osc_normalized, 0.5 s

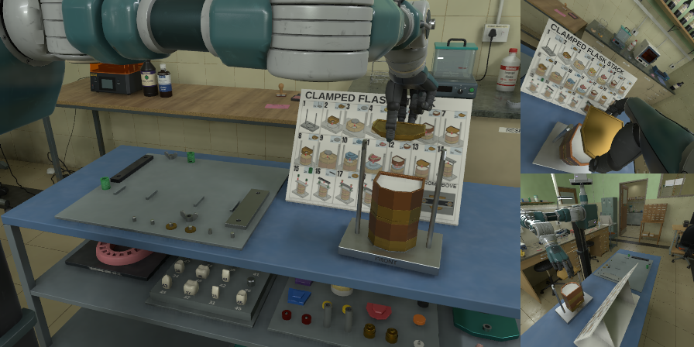R 392 -584 1125, -1 1 -100, 97 -26 -1, 82, tips 15 -3 124, 23 92 125, 5 96 125, -10 43 56, -22 42 50. Base. Camera -450 -585 1397, 86 29 -41, 31 -95 -2

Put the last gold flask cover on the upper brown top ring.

[-0.014, -0.060, -0.393, -0.007, -0.023, -0.036, -0.40, -0.010, -0.007, -0.005, 0.000, 0.000, 0.000, 0.008, 0.000, 0.000, 0.000, 0.000, 0.000, 0.000, 0.000, 0.000, 0.000, 0.000, 0.000]
